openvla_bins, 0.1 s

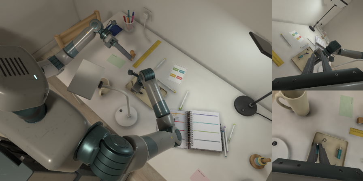R -11 -12 1223, -27 26 93, 53 -76 37, 12. L -38 -198 1088, 74 67 10, -4 20 -98, 26. Base. Camera 1120, 1 -43 -90

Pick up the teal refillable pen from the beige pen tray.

128 123 119 128 127 126 0 128 128 128 128 128 128 52 128 128 128
